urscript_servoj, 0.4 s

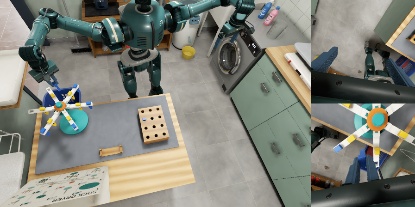R joints 69 129 -62 105 -74 97 -40, 162 -596 325, 1 1 -100, 35 -94 0, 15. L joints 139 53 -110 92 120 -109 39, 414 302 463, 0 0 -100, 0 -100 0, 110. Torso joints 480. Base. Camera 847 -429 1070, -39 29 -87, 49 87 7
servoj([1.2075, 2.2431, -1.0780, 1.8366, -1.2914, 1.6963, -0.6908]) # right
rq_move(221) # right
servoj([2.4268, 0.9272, -1.9141, 1.6137, 2.0891, -1.9057, 0.6863]) # left
rq_move(0) # left
set_torso([0.480])
set_base([0.000, 0.000, 0.0000])

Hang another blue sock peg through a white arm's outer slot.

servoj([1.2296, 2.3144, -1.2119, 1.6781, -1.3262, 1.6445, -0.8034]) # right
rq_move(255) # right
set_base([0.000, 0.000, -0.0001])
